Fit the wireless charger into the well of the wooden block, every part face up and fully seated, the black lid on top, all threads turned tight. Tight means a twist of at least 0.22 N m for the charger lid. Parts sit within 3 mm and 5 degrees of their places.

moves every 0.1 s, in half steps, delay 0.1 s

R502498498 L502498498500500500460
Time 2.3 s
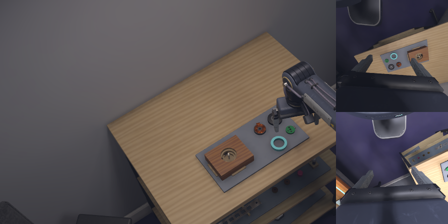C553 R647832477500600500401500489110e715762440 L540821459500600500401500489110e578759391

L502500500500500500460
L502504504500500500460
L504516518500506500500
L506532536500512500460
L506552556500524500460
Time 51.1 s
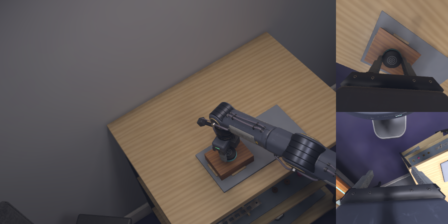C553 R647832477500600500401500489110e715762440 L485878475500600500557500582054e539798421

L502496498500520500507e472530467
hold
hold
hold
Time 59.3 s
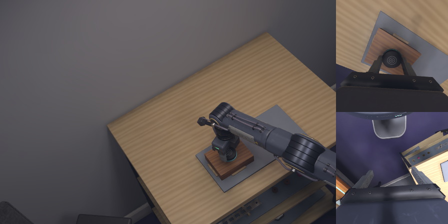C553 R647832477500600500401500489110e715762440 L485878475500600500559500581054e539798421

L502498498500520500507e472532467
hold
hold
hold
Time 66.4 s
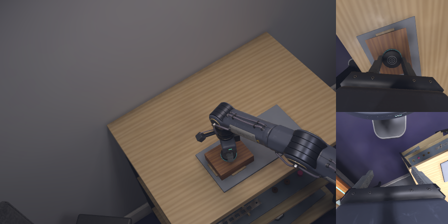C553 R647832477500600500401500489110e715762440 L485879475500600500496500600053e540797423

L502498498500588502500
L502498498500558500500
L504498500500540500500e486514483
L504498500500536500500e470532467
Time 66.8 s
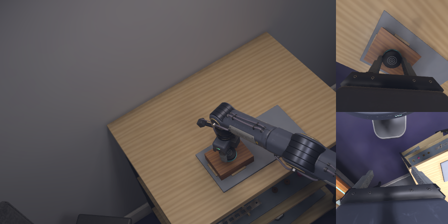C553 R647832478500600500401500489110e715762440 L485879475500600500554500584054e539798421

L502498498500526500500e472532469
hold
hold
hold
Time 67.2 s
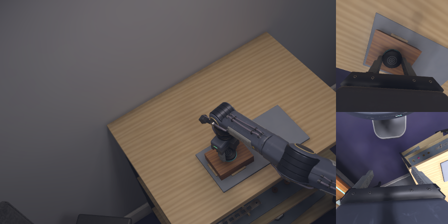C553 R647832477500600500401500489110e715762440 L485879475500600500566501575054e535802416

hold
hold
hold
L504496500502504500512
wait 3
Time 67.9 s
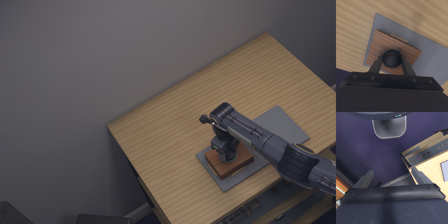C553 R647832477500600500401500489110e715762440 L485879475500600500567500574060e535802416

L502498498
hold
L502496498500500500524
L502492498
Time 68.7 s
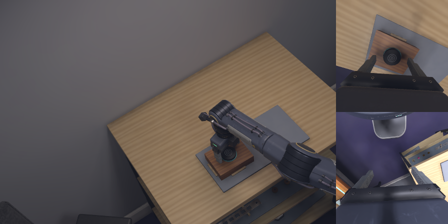C553 R647832478500600500401500489110e715762440 L485874475500600500568500574090e535801416

L545414467e527436457
L567426454
L575446451
L567460456
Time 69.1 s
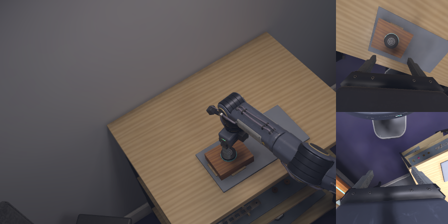C553 R647832477500600500401500489110e715762440 L495858468499600500568500574090e541789408

L549474466
L528486481
L513492490
hold
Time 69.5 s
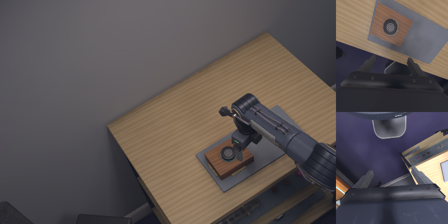C553 R647832477500600500401500489110e715762440 L504854463499600500568500574090e548778400

hold
L504498498
hold
hold
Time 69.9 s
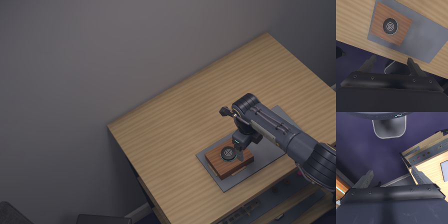C553 R647832478500600500401500489110e715762440 L504854463500600500568500574090e548778400

hold
hold
hold
hold
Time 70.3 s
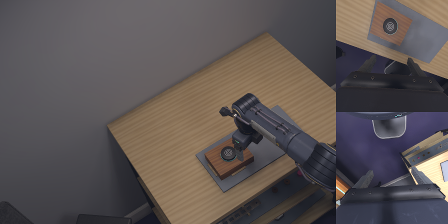C553 R647832477500600500401500489110e715762440 L504854463500600500568500574090e549778400

done
